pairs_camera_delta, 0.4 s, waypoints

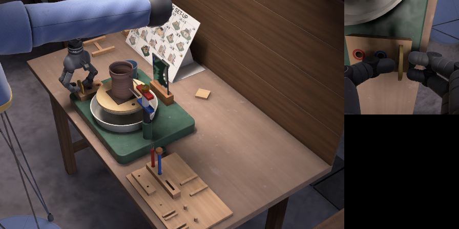R -382 -115 2039, -3 76 65, -82 36 -45, 18, tips 0 -21 158, 15 20 160, -15 19 160. Base. Camera 2106, 0 -76 -65

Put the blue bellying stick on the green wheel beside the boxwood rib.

position x=+5 y=-10 z=-59 grip=+16 thumb thumb_x=+0 thumb_y=-8 thumb_z=+1 index index_x=+0 index_y=+8 index_z=+0 middle middle_x=+0 middle_y=+8 middle_z=+0 | base forward=+0 left=+0 turn_left=+0.0
